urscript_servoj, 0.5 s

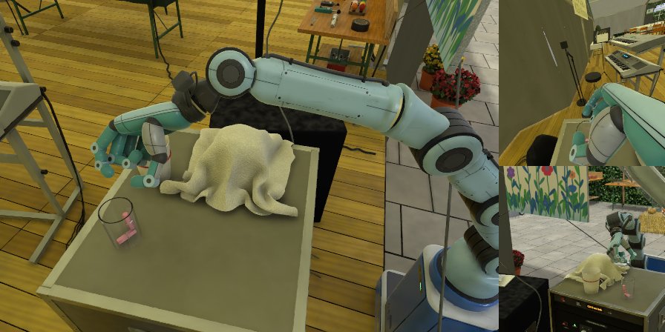R joints -18 32 9 36 23 51 33, 1084 390 174, 5 72 -70, 100 -8 0, 22, tips 20 28 129, 20 84 129, 8 51 88, -12 48 79, -26 47 70. Camera 776 675 571, 20 -69 -69, -95 -31 3
servoj([-0.3090, 0.5580, 0.1577, 0.6321, 0.4042, 0.8905, 0.5674])
rq_move(206)
set_thumb([0.020, 0.028, 0.129])
set_index([0.020, 0.084, 0.129])
set_middle([0.008, 0.051, 0.088])
set_ring([-0.012, 0.048, 0.079])
set_little([-0.026, 0.047, 0.070])

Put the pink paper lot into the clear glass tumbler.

servoj([-0.2997, 0.4016, 0.2021, 0.7581, 0.4171, 0.8839, 0.5477])
rq_move(146)
set_thumb([0.021, 0.008, 0.148])
set_index([0.018, 0.104, 0.149])
set_little([-0.025, 0.046, 0.071])
